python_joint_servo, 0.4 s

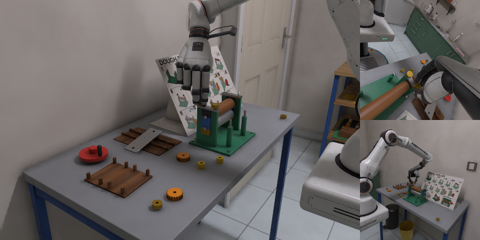R joints 7 26 86 -5 109 -166, 568 35 169, 2 0 -100, -45 89 -1, 16, tips 21 47 176, 34 86 178, 9 84 177, -14 57 92, -30 56 83. Torso joints 483. Base. Camera 51 882 496, 54 -76 -38, -81 -58 1
arm.servo_j([0.128, 0.459, 1.504, -0.087, 1.901, -2.890])
arm.gripper.move(0.016)
arm.move_thumb(0.021, 0.047, 0.176)
arm.move_index(0.034, 0.086, 0.178)
arm.move_middle(0.009, 0.084, 0.177)
arm.move_ring(-0.014, 0.057, 0.092)
arm.move_little(-0.030, 0.056, 0.083)
torso.move(0.483)
base.move(0.000, 0.000, 0.000)

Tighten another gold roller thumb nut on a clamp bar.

arm.servo_j([0.182, 0.321, 1.703, 0.197, 1.567, -2.465])
arm.gripper.move(0.000)
arm.move_thumb(0.024, 0.072, 0.168)
arm.move_index(0.032, 0.073, 0.174)
arm.move_middle(0.008, 0.076, 0.173)
arm.move_ring(-0.014, 0.058, 0.085)
arm.move_little(-0.029, 0.057, 0.078)
